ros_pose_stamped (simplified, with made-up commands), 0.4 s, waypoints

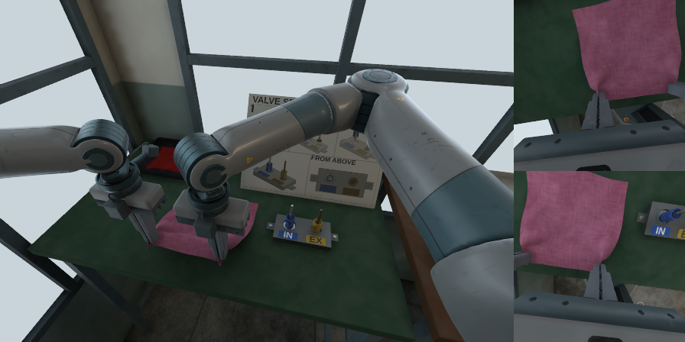R 413 1 66, 1 0 -100, -44 -90 -1, 3. L 492 158 65, 0 -1 -100, -45 -90 1, 2. Base. Head -13 41. Camera 138 -18 534, 74 -17 -65, -23 -97 0
right_pose: {position: {x: 0.4134, y: 0.0012, z: 0.0664}, orientation: {x: -0.974, y: 0.226, z: -0.002, w: 0.002}}
right_gripper: {position: 0.0027}
left_pose: {position: {x: 0.4919, y: 0.1575, z: 0.0652}, orientation: {x: 0.973, y: -0.229, z: -0.001, w: 0.003}}
left_gripper: {position: 0.0024}
base: {forward: 0.0000, left: 0.0000, turn_left: 0.000}
head: {pan: -0.228, tilt: 0.708}

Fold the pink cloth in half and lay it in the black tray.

right_pose: {position: {x: 0.4504, y: -0.0153, z: 0.1792}, orientation: {x: -0.976, y: 0.220, z: -0.004, w: 0.000}}
right_gripper: {position: 0.0049}
left_pose: {position: {x: 0.5289, y: 0.1414, z: 0.1787}, orientation: {x: 0.974, y: -0.228, z: -0.002, w: 0.001}}
left_gripper: {position: 0.0026}
base: {forward: -0.0007, left: 0.0004, turn_left: 0.000}
